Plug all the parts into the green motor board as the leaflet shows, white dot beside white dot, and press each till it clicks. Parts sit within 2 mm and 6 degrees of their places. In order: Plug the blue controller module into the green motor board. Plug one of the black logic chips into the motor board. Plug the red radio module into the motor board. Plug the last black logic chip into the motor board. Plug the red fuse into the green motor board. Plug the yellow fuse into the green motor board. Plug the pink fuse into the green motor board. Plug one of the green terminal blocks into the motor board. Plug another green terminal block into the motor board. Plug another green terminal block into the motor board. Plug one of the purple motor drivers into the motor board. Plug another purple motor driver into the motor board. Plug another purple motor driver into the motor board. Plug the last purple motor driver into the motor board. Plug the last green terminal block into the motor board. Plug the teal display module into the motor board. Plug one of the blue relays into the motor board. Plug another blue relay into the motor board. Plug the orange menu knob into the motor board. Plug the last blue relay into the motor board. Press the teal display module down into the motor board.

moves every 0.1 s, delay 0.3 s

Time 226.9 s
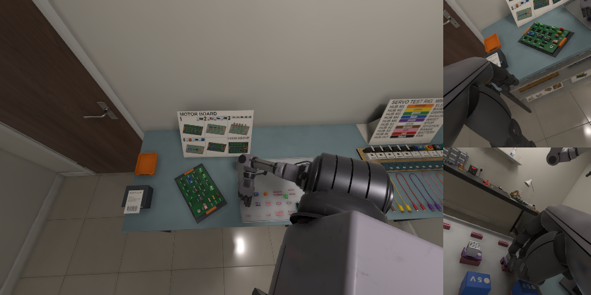C560 R536728295499586450469452418000t514542623i522563627m505547622r488543556l472540551e582644300 L426642192517597483513480403096t515512623i526395624m505394625r484394622l460398603e463628120 E436560

R501499496518500501500t500499500m500501500
R501499496517501501500t500498499i500503499m500504500
R501499497511501500500t500493500i500505499m500512501r500499503l500499503
R501500499504500500500t500489501i501506499m500520503r500499505l501498505
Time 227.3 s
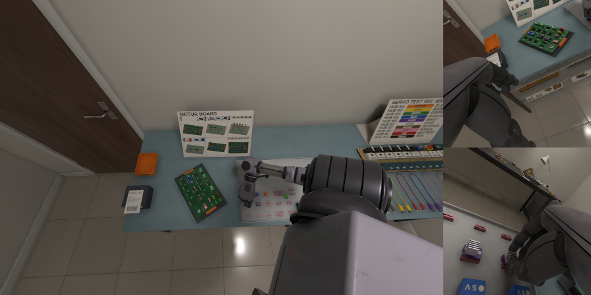C560 R536728295499596471470472409002t515540623i522565627m505548622r488543556l472540551e592641295 L426642192517597483513480403096t515512623i526395624m505394625r484394622l460398603e463628119 E436560

Ri500503500m500521503r500499506l501498506
Rt500494501i500499500m500510502r500499506l500499505
Rt500502501i500497500m500499501r500499506l500499504
Rt500506500i499494499m500496500r500499504
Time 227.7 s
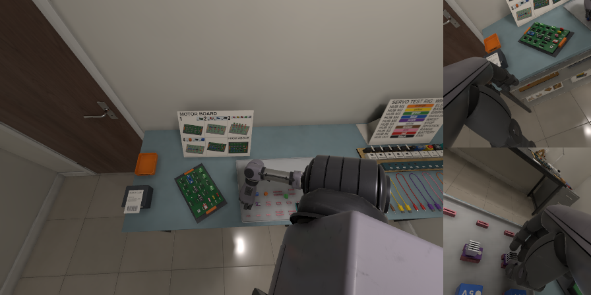C560 R536728295498599487469487406020t515531624i523570626m505563624r488542559l473539555e598639290 L426642192517597483513480403096t515512623i526395624m505394625r484394622l460398603e463628120 E436560

Ri499493499m500495500
Rt500505500m500495500
Rt500503500i500496500
Rt500503500i500501500m500495500
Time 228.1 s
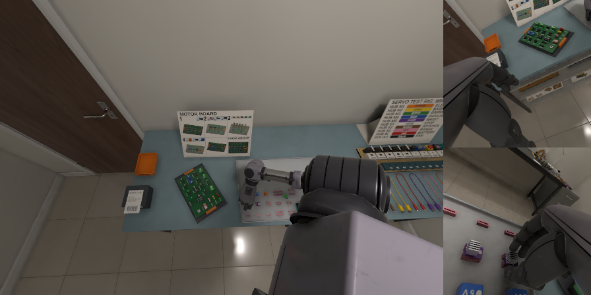C560 R536728295498599487469487406019t515532624i522566625m505566625r489540566l473537559e598639290 L426642192517597483513480403096t515512623i526395624m505394625r484394622l460398603e463628120 E436560

Rt500504500m500495500
Rt500504500m500495500
Rt500504500m500495500
Rt500504500m500495500
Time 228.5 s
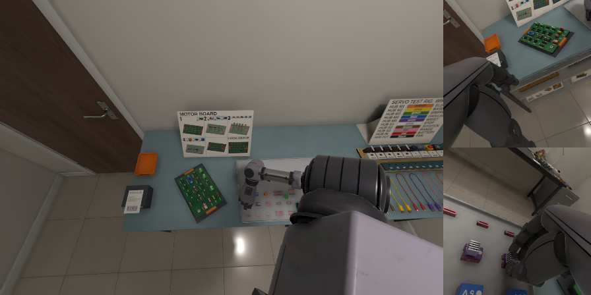C560 R536728295498599487469487406011t515536624i522564625m505561625r489540566l473537559e598639290 L426642192517597483513480403096t515512623i526395624m505394625r484394622l460398603e463628120 E436560

Rt500499500m500495500
Rt500502500m500499500
Rt502513496i500494499m500495497r500500499l500500499
Rt503524490i499489497m500491494r500500497l500500497
